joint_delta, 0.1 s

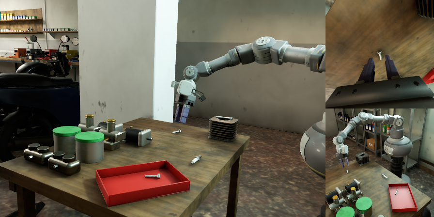R joints 29 78 52 60 -35 58 -51, 676 11 57, 4 36 -93, -87 48 15, 31. Torso joints 119. Camera 156 1111 356, 48 -86 -20, -87 -49 4

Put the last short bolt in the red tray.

R499502500497501503500500
